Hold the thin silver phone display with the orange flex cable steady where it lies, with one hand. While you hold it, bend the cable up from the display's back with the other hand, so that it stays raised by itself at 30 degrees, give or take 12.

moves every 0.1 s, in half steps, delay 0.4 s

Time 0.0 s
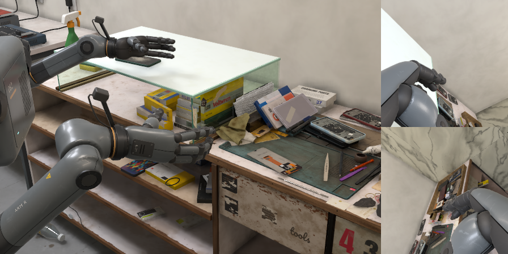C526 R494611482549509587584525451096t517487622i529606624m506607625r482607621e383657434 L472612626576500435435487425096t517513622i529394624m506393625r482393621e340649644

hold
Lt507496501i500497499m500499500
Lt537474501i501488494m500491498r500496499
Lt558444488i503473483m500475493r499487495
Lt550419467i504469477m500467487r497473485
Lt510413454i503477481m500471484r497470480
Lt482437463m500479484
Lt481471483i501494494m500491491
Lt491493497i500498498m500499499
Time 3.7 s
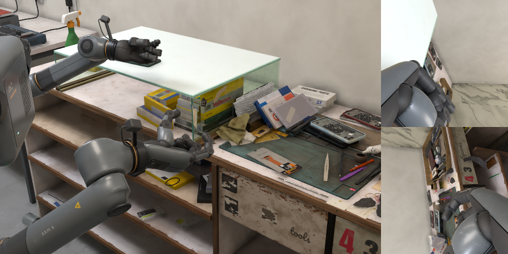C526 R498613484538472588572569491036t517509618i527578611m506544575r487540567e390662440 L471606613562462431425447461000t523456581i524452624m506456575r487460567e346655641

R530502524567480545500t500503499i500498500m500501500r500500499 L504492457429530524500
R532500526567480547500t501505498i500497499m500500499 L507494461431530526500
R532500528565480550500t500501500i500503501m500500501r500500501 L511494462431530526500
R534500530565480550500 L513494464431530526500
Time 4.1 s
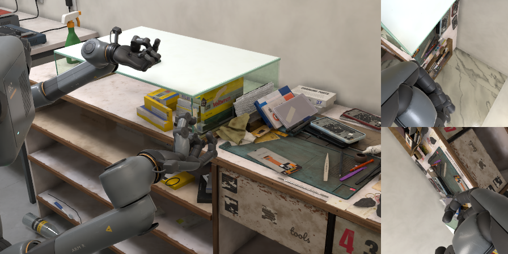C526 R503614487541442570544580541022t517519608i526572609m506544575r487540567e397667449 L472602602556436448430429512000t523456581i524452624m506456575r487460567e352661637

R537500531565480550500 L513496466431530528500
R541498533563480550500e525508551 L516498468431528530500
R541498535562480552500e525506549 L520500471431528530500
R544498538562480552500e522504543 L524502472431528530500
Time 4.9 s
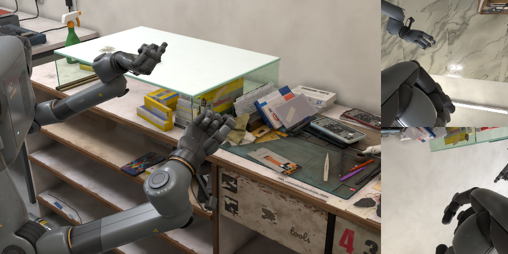C526 R520614498577440522481511598018t517522608i526570609m506544575r487540567e408671468 L478600589573432497479474594000t523456581i524452624m506456575r487460567e363669627

R555502549560488556500e531492538 L552516479432520534500
R558504553558490559500e535488538 L560520480430518536500
R560506554557494559500e540480529 L570524480430516538500
R564512556555498561500 L580532483433512539500
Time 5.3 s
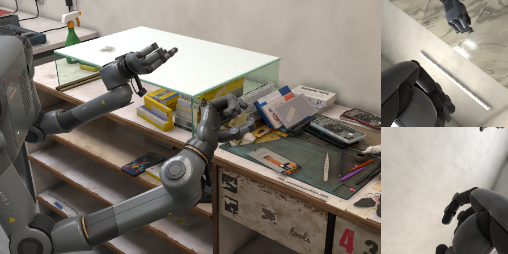C526 R532615507594468511475458587018t517522608i526570609m506544575r487540567e413670472 L485602584588453511500523597000t523456581i524452624m506456575r487460567e370673619

R567518561553500565500 L589538486437506541500
R568526567548506568500 L593544489441500542500
R566534572540508571500e575438506 L594548493447494544500e564486439
R561540576528510575500e584422507 L593550499454490545500e570480462
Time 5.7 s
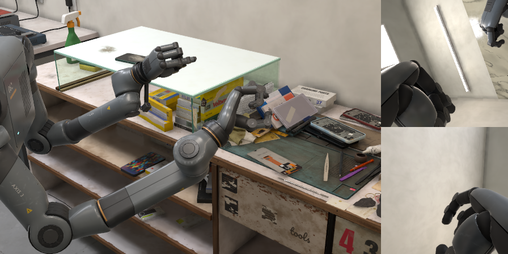C526 R545617518599506512497418558018t517522608i526570609m506544575r487540567e421667479 L499607580598485514500569572000t523456581i524452624m506456575r487460567e380676607

R555548577517512576500e583410529 L594552505460486546500e577474489
R538552586503510578500e579396544 L594556509464484549500e587466514
R518552588491504582500e574376554 L593556514467482553500e595454533
R496540575484498575500e558374557 L585552515469480555500e598442541
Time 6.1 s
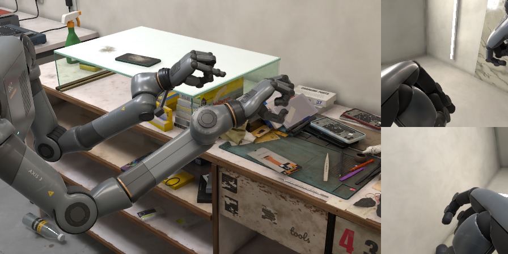C526 R559625533586548520543413525018t517522608i526570609m506544575r487540567e435657483 L519618577597522511476590536000t523456581i524452624m506456575r487460567e393675592

R476526562482492563500e535392564 L573546514475482554500e593434544
R468514545484490549500 L554538513480486547500e578436538
R468506533488490534500 L536526511487490538500e558446526
R478502519493494519500 L519514509491492523500e534464513
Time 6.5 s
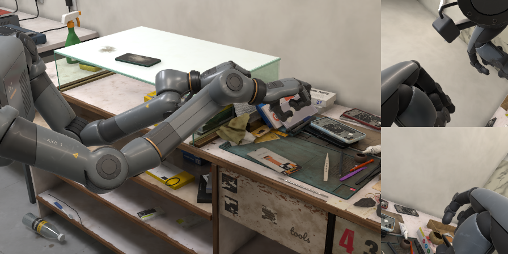C526 R566637551547586518585450516018t517522608i526570609m506544575r487540567e451636491 L539631577581558508442581506000t523456581i524452624m506456575r487460567e411667594

R491500505497498508500 L506504503497496510500
hold
R500498498
hold
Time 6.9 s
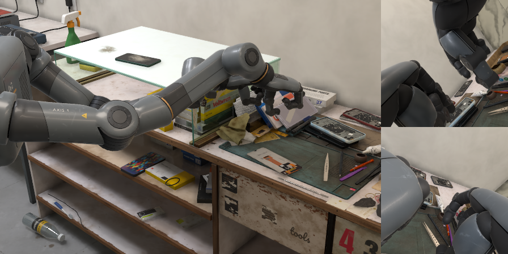C526 R559642561511599510596487525018t517522608i526570609m506544575r487540567e456618503 L550640579556583504418556487000t523456581i524452624m506456575r487460567e428654601

hold
hold
L500500502
hold
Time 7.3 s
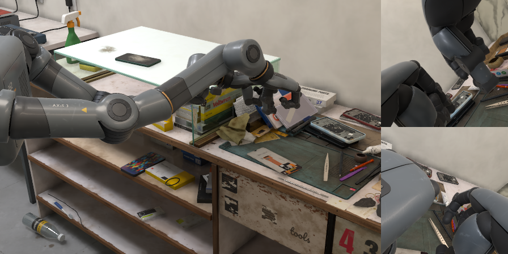C526 R558642562507599509596491526018t517522608i526570609m506544575r487540567e456616505 L551641579552585504416552485000t523456581i524452624m506456575r487460567e430652601

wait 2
R500504500 L498502500
R500514500e500514500 L498512500e500516502
R500530500e500530500 L500528500e502532502
R500542500e500542500 L502544500e500542500
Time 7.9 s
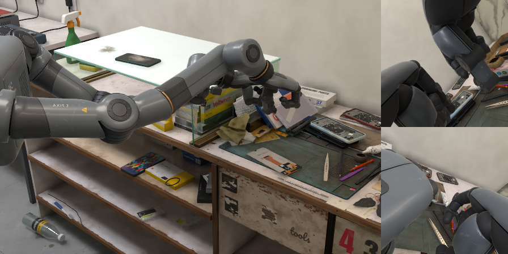C526 R558642562507599509596491526018t517522608i526570609m506544575r487540567e456616505 L551641579552585504416552485000t523456581i524452624m506456575r487460567e430652601

R500552500e500546500 L502552500e496544499
R498548500e500542500 L500548500e496544501
R500540500e500540500 L498540500e500542500
R500540500e500540500 L498540500e500542500
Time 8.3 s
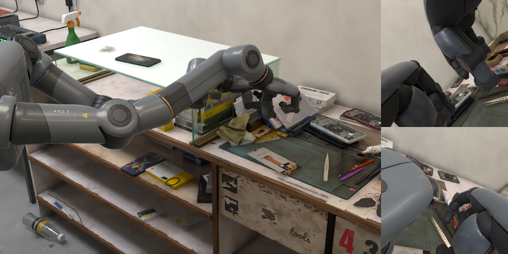C526 R558647562507599508596491526018t517522608i526570609m506544575r487540567e456619505 L551646580552585504416552485000t523456581i524452624m506456575r487460567e429656601

R500542500e500542500 L500540500e500542500
R500540500e500542500 L500540500e500542500
R500540500e500540500 L500540500e500542500
R498542500e500542500 L500540500e500542500
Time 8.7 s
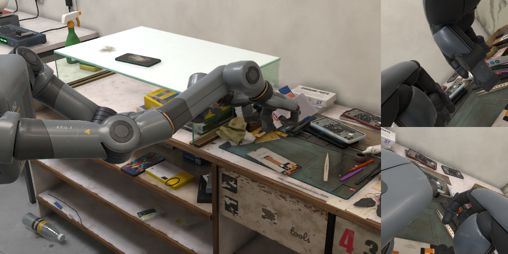C526 R558657562507599509596491526018t517522608i526570609m506544575r487540567e456629505 L551656580552585504416552485000t523456581i524452624m506456575r487460567e429665601

R500542500e500542500 L500542498e500542500
R500538500e500540500 L500538498e500542500
R500528500e502534502 L500528500e504538501
R498512500e500520502 L500512500e504522501
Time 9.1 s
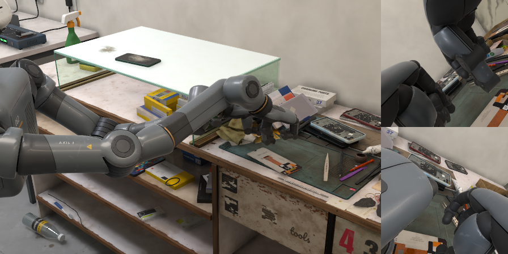C526 R558666562507599509596491526018t517522608i526570609m506544575r487540567e456638505 L551665580552585504416552485000t523456581i524452624m506456575r487460567e429674601

hold
L498498500
hold
hold
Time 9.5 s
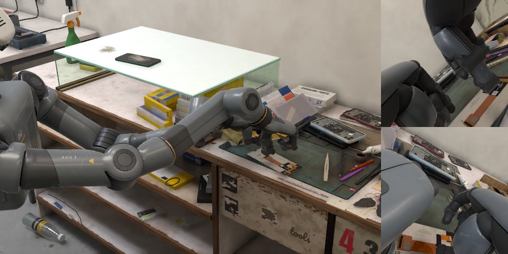C526 R558674562507599509596491526018t517522608i526570609m506544575r487540567e456646505 L551672579552585504416552485000t523456581i524452624m506456575r487460567e429683601

hold
L500508502
L501520506500498500500
L501530510
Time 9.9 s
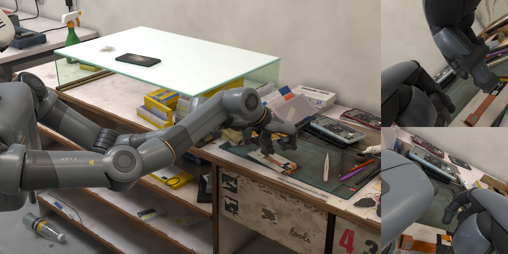C526 R558673562507599509596491526018t517522608i526570609m506544575r487540567e456647505 L551672580552585504416552485000t523456581i524452624m506456575r487460567e430684601

L501534508500496498500
L499532506
L498528502
R502502500 L500530502i500502499
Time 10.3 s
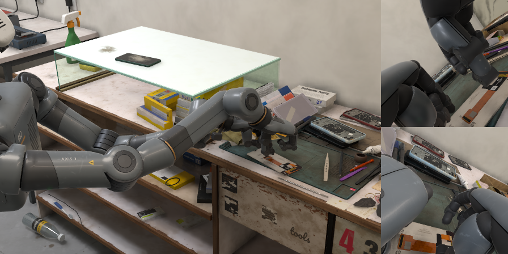C526 R558673562507599509596491526018t517522608i526570609m506544575r487540567e456647505 L551675580552585504416552484000t523456581i524452624m506456575r487460567e429684602

L505528503498498502500i500504499
Li500504499
hold
L505526503i500505498
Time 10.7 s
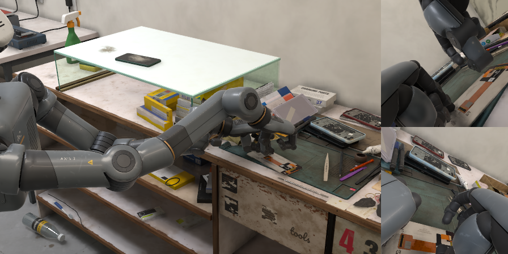C526 R557673562508599509596490526018t517522608i526570609m506544575r487540567e456647505 L551678581554584505418554483000t523456581i524450625m506456575r487460567e427686602

Li499506498
hold
hold
Li499507497
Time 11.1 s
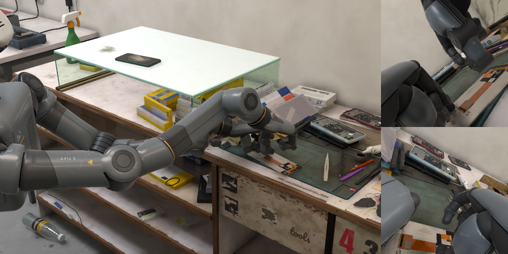C526 R557673562508599509596490526018t517522608i526570609m506544575r487540567e456647505 L551678581555583504418555482000t523456581i524450625m506456575r487460567e427687601

R502508500498500502500
R502518500495500505500 Li499508497
R502530502493500507500 Li499507497
R502536502489500510500 Li499508497
R502532500489500510500 L505524503i499508497
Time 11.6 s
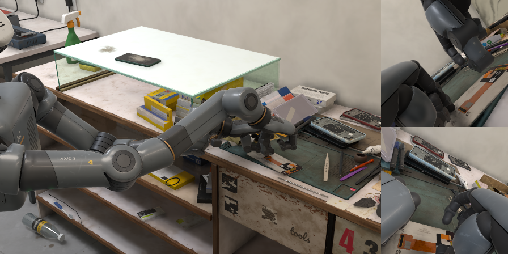C526 R557673562508599509596490526018t517522608i526570609m506544575r487540567e456647505 L551678581555583504418555482000t523456581i524450625m506456575r487460567e427687601

R502522502491500507500
R502516502493500507500 Li499508497
Li499509496
hold
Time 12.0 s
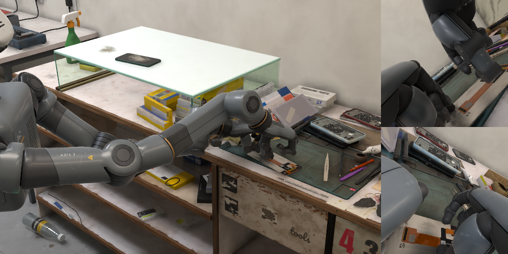C526 R557678562503600503596496526018t517522608i526570609m506544575r487540567e455644509 L551678581555583504418555482000t523456581i524451624m506456575r487460567e427687601

L502526502
hold
Li499510496
R502508502 L502524502
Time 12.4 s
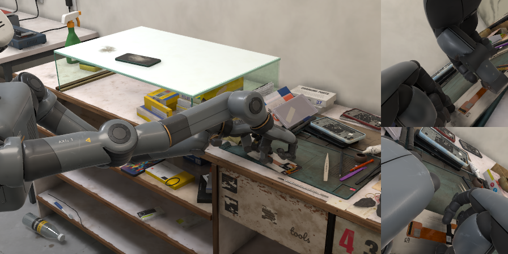C526 R556680562498600499597502526018t517522608i526570609m506544575r487540567e453637517 L551678581555583504418555482000t523456581i524451624m506456575r487460567e427686601

R502510500
L503524504i499511495
R504504499
Re501498496 Li499511495
Li499512495
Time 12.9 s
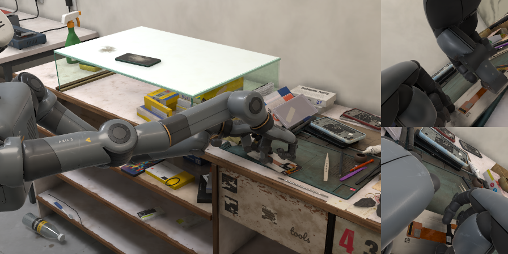C526 R556681562498600499597502526018t517522608i526570609m506544575r487540567e453637517 L551678581555583504418555482000t523456581i524451624m506456575r487460567e427687601

hold
hold
hold
R502506500
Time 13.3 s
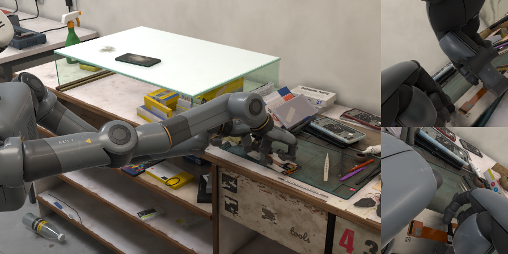C526 R556681562498600499597502526018t517522608i526570609m506544575r487540567e453638516 L551678581555583504418555482000t523456581i524452624m506456575r487460567e427687601

R502510500 Li499512495
hold
hold
hold
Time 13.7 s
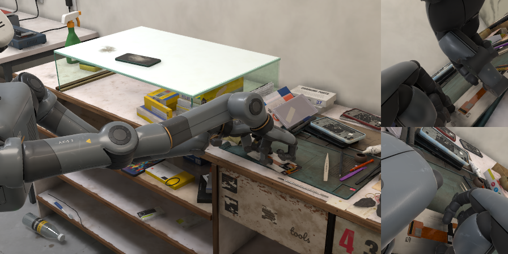C526 R556681562498600499597502526018t517522608i526570609m506544575r487540567e453638516 L551678581555583504418555482000t523456581i524452624m506456575r487460567e427687601

hold
R502506502
R502510502 Li499512494
hold
Li499513494
Li499512495
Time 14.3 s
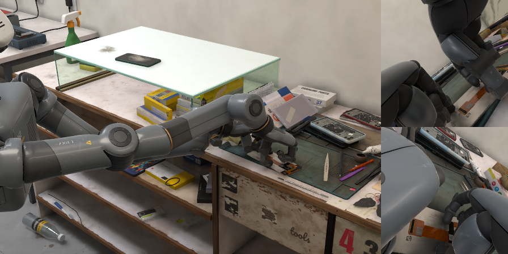C526 R556682561498600499597502526018t517522608i526570609m506544575r487540567e454639515 L551678581555583504418555482000t523456581i524452624m506456575r487460567e427687601

hold
R504508499 Li499514494
hold
R504510499i500501500
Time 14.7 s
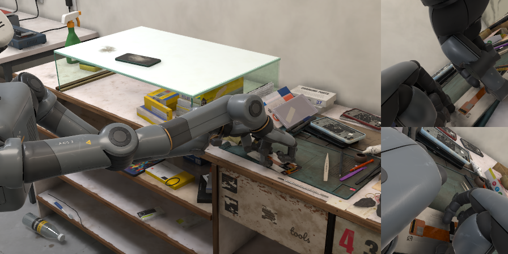C526 R556683562498600499597502526018t517523607i526570609m506544575r487540567e453639516 L551678581555583504418555482000t523456581i524452624m506456575r487460567e427687601

hold
Ri500501501
hold
hold
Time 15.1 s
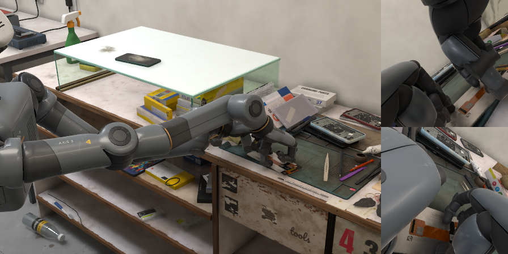C526 R556683562498600499596502526018t517523607i526570609m506544575r487540567e453639516 L551678581555583504418555482000t523456581i524452624m506456575r487460567e427687601

Li499514493
R502514502
R504514501t501499501e497492510
R508514499e496486515 Li499515493
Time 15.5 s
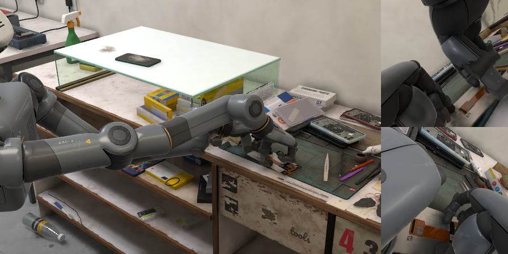C526 R556683562498600499596502526018t517523607i526570609m506544575r487540567e453639516 L551678581555583504418555482000t523456581i524452624m506456575r487460567e427687601

Re499492508
Li499516492
Ri500502501 Li499515493
Rt500500501
Li499515493
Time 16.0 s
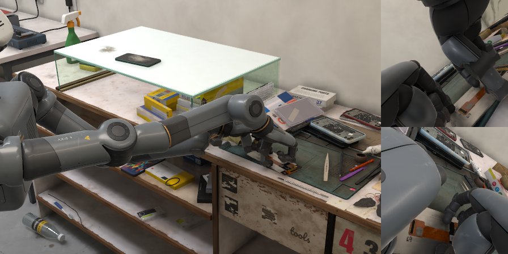C526 R557683562499600499597501526018t518522607i526570609m506544575r487540567e453637518 L551678581555583504418555482000t523456581i524452624m506456575r487460567e427686601

Rt499505500i499496500
hold
Ri499495500
Ri500495500
Li499514493
Rt500502501i499496501
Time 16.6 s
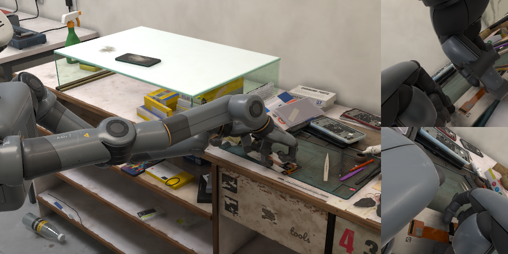C526 R557683562499600499597501526018t518523607i526569609m506544575r487540567e453636518 L551678581555583504418555482000t523456581i523453624m506456575r487460567e427686601

R504512499t500503501i499496501
Rt500503501i499496501
Rt500504500i499495500 Li499515493
Ri499495500
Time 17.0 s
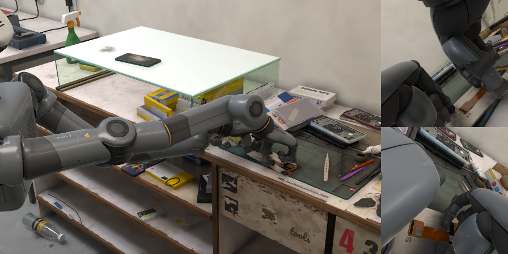C526 R557683562499600499597501526011t517526607i525563608m506544575r487540567e453636518 L551678581555583504418555482000t523456581i523453624m506456575r487460567e427686601

Rt500503500i500499500
Rt501501499i500497498 Li499514493
Rt501507497i499492495m500500497r500500498
Rt502511495i499488493r500500497
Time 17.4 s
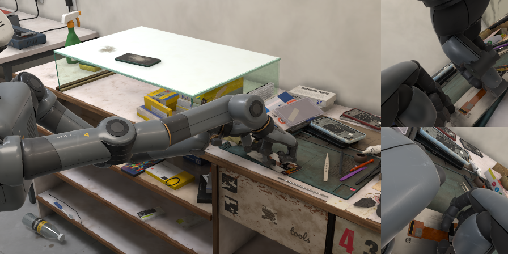C526 R557683562499600499597501526005t517530607i525559609m506544575r487540567e453636518 L551678581555583504418555482000t523456581i523453624m506456575r487460567e427686601

Rt502512495i499487493m500500497
Rt502513495m500500497r500500497
Ri499486493m500500497r500500497
Rm500500497r500500497
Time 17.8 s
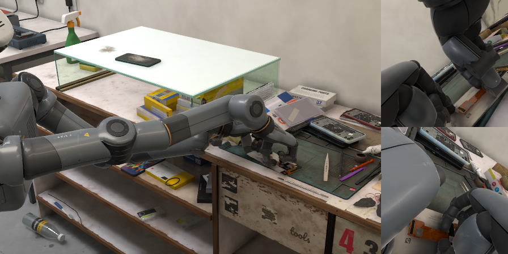C526 R557683562499600499597501526004t517531607i525558608m506544574r487540566e453636518 L551678581555583504418555482000t523456581i523454624m506456575r487460567e427686601

hold
Rm500500497r500500497
R502510500e505508491
R502504500500500500500e509518477
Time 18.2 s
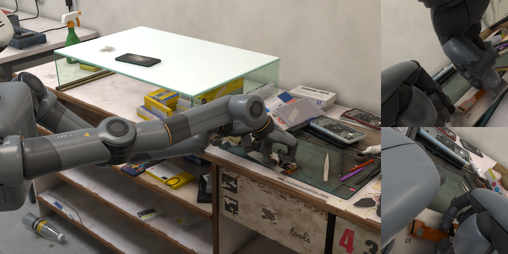C526 R557683562499600499597501526002t517532607i525557608m506544570r487540562e453636518 L551678581555583504418555482000t523456581i523453624m506456575r487460567e427686601

R504498497504500501500m500500497r500501498e512514466
R503492495510500503500
R505488495519500505500 L500526502
R507482493526502511500i499487491m500501499r500502499
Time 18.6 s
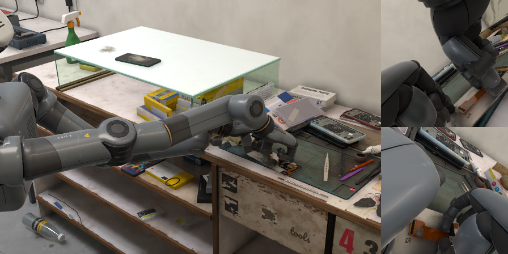C526 R557683562499600499597501526002t517532607i525557609m506544566r487540558e453637517 L551678581555583504418555482000t523456581i523453624m506456575r487460567e427686601

R507476493530502512500 L501524504i499513494
R509474491530502510500
R509480489532504510500t502512495i499491496 L500524502503500506500
R507490493530504512500t501509497i499494498 Li499512494
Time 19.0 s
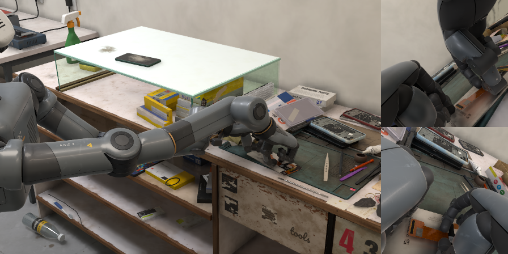C526 R557682562495599510597502526002t517532608i525556610m506544564r487541557e456640510 L552678581555583504418555482000t523456581i523454623m506456575r487460567e427687601

R507494493528504512500t500497502i500503504m500499511r500497510 L502522502i499512495
R505496495521504509500t500500501i500500501 Li499511495
R505500495515504506500t502506498i500495498m500500506r500499506
Rt502513494i499490493m500500497r500501498 L502524502
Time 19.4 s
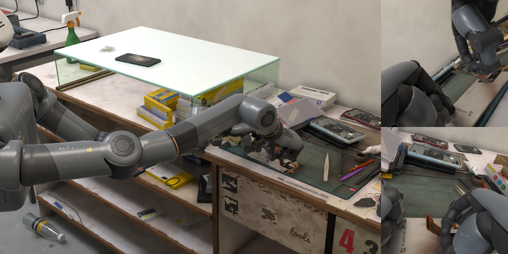C526 R558677560488594532597504524000t517538605i524548606m506545563r486543556e457639505 L551678581554584505418554482000t523457581i523454623m506456575r487460567e427686601

Rt502513494i499489493m500500497r500500497 Li499510495
Ri499490493m500500497r500500497
R502504502496498499500t503507496i500494495m500500499r500500499
R503504504489496495500t502495500i501508500m500500503r500500502 Li499511495
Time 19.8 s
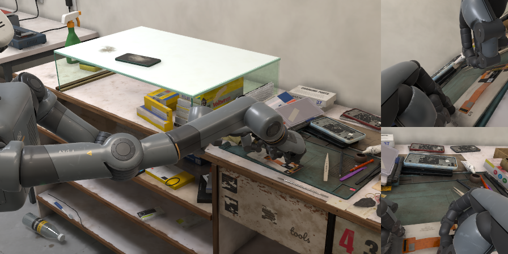C526 R558676560484588545597507522000t517538606i524548607m506544572r487540565e458639503 L551678581554584505418554482000t523457581i523454623m506456575r487460567e427686601

R503504506481494493500t501486501i502517502m500500505r500500505
R501508506474494489500t500482502i502520502m500500505 Li499510495
R501510508472492488500t500487501i502516501r500500503 Li499509496
R501514510470490488500t500493501i501508500
